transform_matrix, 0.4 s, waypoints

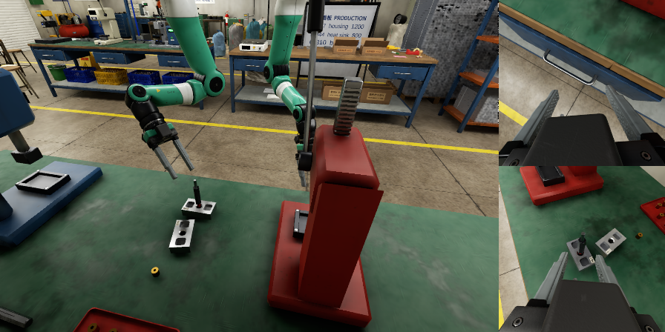R 190 -244 127, 64 30 -71, 43 -90 0, 46. L 238 200 -4, 48 0 -88, 0 -100 0, 80. Base. Camera 778 -279 527, -76 32 -57, 38 92 0
right matrix: 0.640 0.428 0.638 0.190 0.304 -0.904 0.301 -0.244 0.706 0.001 -0.709 0.127; gripper: 0.046
left matrix: 0.877 0.000 0.480 0.238 0.000 -1.000 0.001 0.200 0.480 -0.001 -0.877 -0.004; gripper: 0.080
base: 0.000 0.000 0.000

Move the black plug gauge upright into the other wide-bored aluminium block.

right matrix: 0.640 0.429 0.638 0.244 0.304 -0.904 0.302 -0.216 0.706 0.001 -0.709 0.071; gripper: 0.039
left matrix: 0.877 0.000 0.480 0.238 0.000 -1.000 0.001 0.200 0.480 -0.001 -0.877 -0.005
